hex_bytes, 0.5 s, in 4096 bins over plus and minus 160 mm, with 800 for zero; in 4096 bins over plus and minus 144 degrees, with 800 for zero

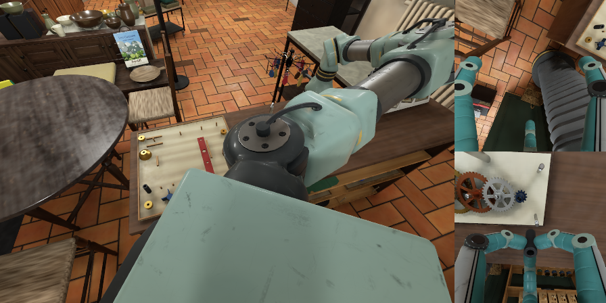R 334 503 585, 0 100 0, 99 0 -13, 11, tips 0 -14 132, 13 7 132, -11 6 132. L -459 277 21, 0 100 0, 32 0 95, 142, tips 0 82 147, 71 -41 147, -71 -41 147. Base. Head -71 53. Camera 652, 0 80 60, 100 0 0

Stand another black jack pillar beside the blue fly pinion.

82884D8AF800800800FFF800800800800800800800800800800800800800800800000800800800800800800800800800800800800800800
